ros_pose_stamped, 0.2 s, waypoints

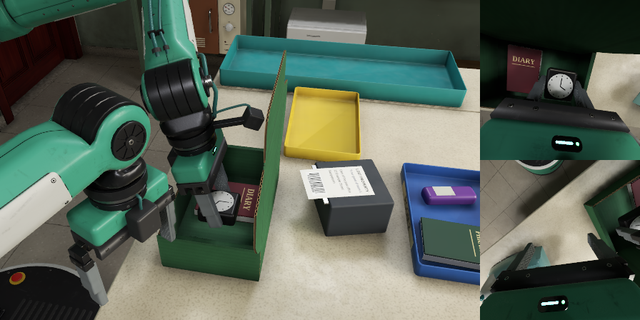R 579 -178 135, 0 0 -100, 42 91 0, 110. L 652 -21 94, 25 -1 -97, -1 -100 0, 55. Camera 778 -503 586, -15 77 -63, 98 18 0
right_pose: {position: {x: 0.5795, y: -0.1781, z: 0.1354}, orientation: {x: 0.214, y: 0.977, z: 0.002, w: 0.001}}
right_gripper: {position: 0.1100}
left_pose: {position: {x: 0.6524, y: -0.0208, z: 0.0945}, orientation: {x: 0.992, y: -0.005, z: 0.128, w: 0.003}}
left_gripper: {position: 0.0551}

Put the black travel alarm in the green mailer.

right_pose: {position: {x: 0.5804, y: -0.1778, z: 0.1349}, orientation: {x: 0.213, y: 0.977, z: 0.001, w: 0.000}}
left_pose: {position: {x: 0.6585, y: -0.0196, z: 0.0542}, orientation: {x: 0.992, y: -0.005, z: 0.129, w: 0.004}}
left_gripper: {position: 0.0452}
